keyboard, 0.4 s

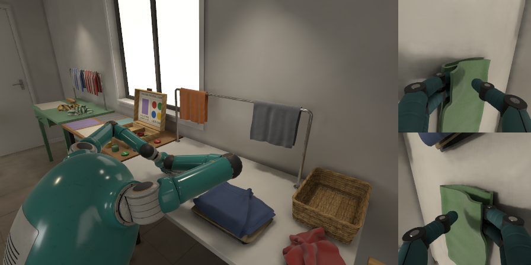R -19 651 992, 47 70 54, -47 71 -53, 20, tips 0 -19 145, 12 18 147, -12 18 147. L -160 652 1123, 46 70 54, 47 -71 52, 21, tips 0 20 145, 12 -19 147, -12 -19 146. Base. Camera 695, 0 36 93, 100 0 0

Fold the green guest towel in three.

R> a9 r1 s11 k1 j1 thumb 0 -1 0 index 0 1 0 middle 0 1 0 L> a9 r1 s11 k1 j1 x1 thumb 0 2 0 index 0 -1 -1
